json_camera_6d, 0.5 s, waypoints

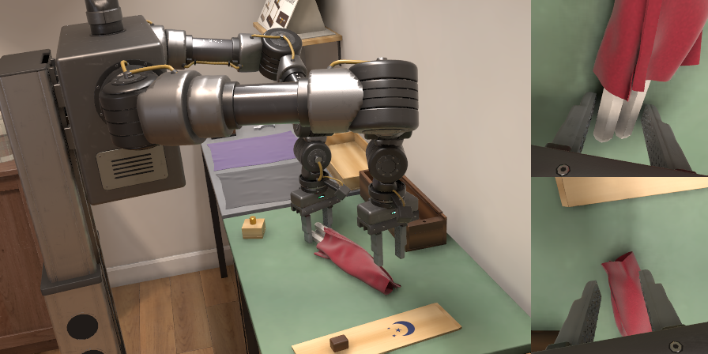R 245 155 1231, 11 91 40, -91 25 -33, 40. L 126 135 1487, 10 91 40, -84 29 -45, 47. Base. Camera 749, -10 -91 -40
{"right": {"position": [0.245, 0.155, 1.231], "rotation": [0.400, 0.330, -0.855, -0.910, 0.251, -0.329], "gripper": 0.040}, "left": {"position": [0.126, 0.135, 1.487], "rotation": [0.527, 0.296, -0.797, -0.844, 0.291, -0.451], "gripper": 0.047}, "base": [0.000, 0.000, 0.000]}

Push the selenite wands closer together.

{"right": {"position": [0.245, 0.155, 1.231], "rotation": [0.400, 0.330, -0.855, -0.910, 0.251, -0.329], "gripper": 0.040}, "left": {"position": [0.106, 0.123, 1.517], "rotation": [0.528, 0.295, -0.797, -0.844, 0.292, -0.451], "gripper": 0.047}, "base": [0.000, 0.000, 0.000]}
